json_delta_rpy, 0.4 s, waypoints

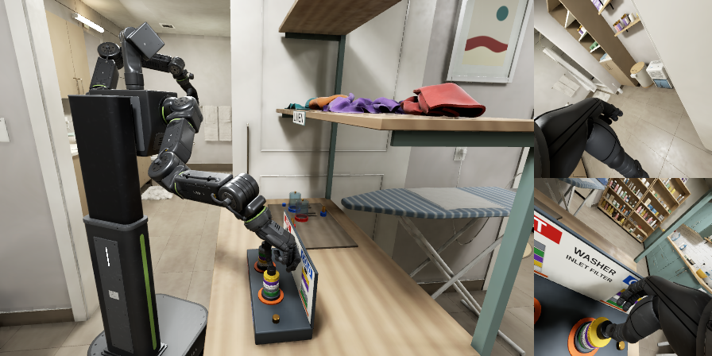R -262 -674 131, 0 1 -100, 14 -99 -1, 31, tips 15 17 105, 20 60 105, 5 61 106, -8 34 55, -18 33 50. L 471 30 493, 0 0 -100, -100 0 0, 81, tips 13 10 103, 18 -89 104, 3 -90 105, -11 -90 102, -24 -88 86. Base. Camera -781 -802 493, 92 29 -27, 31 -95 2

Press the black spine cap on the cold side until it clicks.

{"right": {"position": {"x": 0.8, "y": 21.0, "z": -9.7}, "rotation": {"roll": -0.4, "pitch": -0.1, "yaw": 0.0}, "thumb": {"thumb_x": -2.7, "thumb_y": 0.7, "thumb_z": -0.9}, "index": {"index_x": 0.0, "index_y": 0.6, "index_z": 0.0}, "middle": {"middle_x": 0.0, "middle_y": 0.8, "middle_z": 0.0}, "ring": {"ring_x": 0.0, "ring_y": 0.0, "ring_z": -0.3}, "little": {"little_x": 0.2, "little_y": 0.0, "little_z": 0.1}}, "left": {"position": {"x": 0.8, "y": 2.4, "z": -0.4}, "rotation": {"roll": -0.1, "pitch": 0.0, "yaw": 0.0}}, "base": {"forward": -0.2, "left": 0.1, "turn_left": 0.0}}
